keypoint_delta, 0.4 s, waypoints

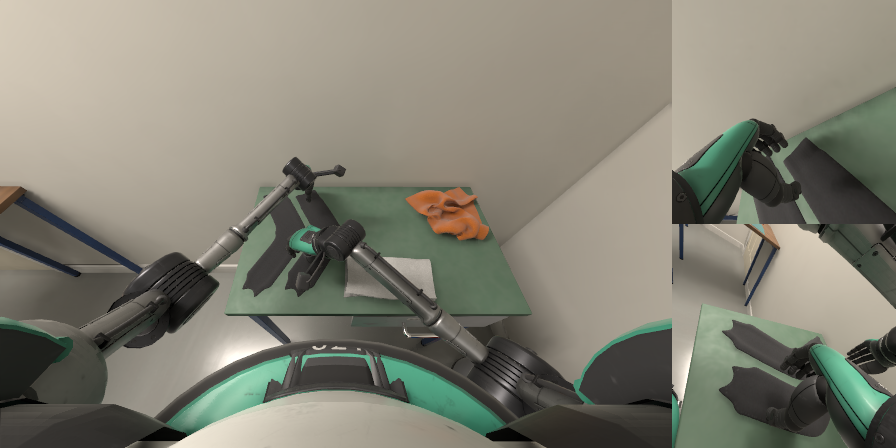R -82 543 274, -3 100 3, -81 -4 58, 60, tips 15 9 124, 21 84 126, 4 85 125, -12 84 121, -27 87 109. L -95 542 530, -2 99 10, 19 10 -98, 54, tips 15 -12 124, 21 -81 125, 4 -82 125, -13 -82 121, -28 -83 109. Base. Head 0 53. Camera 1420, 0 81 59, 100 0 0

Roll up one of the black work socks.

R483548507515495489505505491t500500500i500500500m500500500r500500500l500500500 L492545545505497486503507486t500500500i500500500r500499500l500501500 B500500500 E500500
